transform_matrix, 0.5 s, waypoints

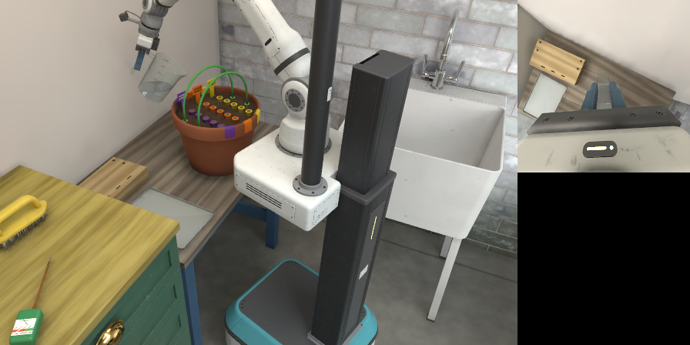R 731 83 375, 27 28 -92, 73 -68 0, 22. Base. Camera -576 920 1046, 52 -60 -61, -75 -67 1
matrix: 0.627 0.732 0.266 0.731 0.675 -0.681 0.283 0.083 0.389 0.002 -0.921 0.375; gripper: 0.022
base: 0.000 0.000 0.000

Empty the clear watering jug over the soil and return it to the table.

matrix: 0.660 0.633 0.404 0.712 0.542 -0.774 0.327 0.083 0.520 0.003 -0.854 0.407; gripper: 0.000
base: 0.000 0.000 0.001
